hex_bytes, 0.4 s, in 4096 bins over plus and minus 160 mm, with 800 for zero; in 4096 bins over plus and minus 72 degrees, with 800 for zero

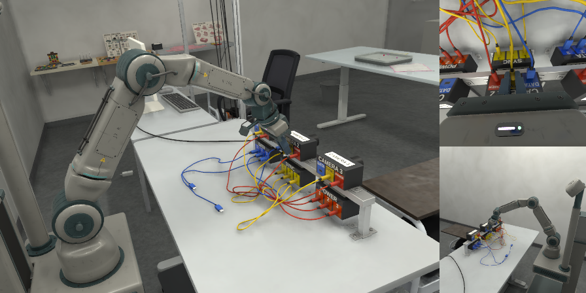R 172 469 1012, 40 90 15, -37 1 93, 10. Base. Camera 609, -4 40 92, 100 9 0

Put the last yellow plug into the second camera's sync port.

8217FB7F77FA7F9802CDC8048007FF
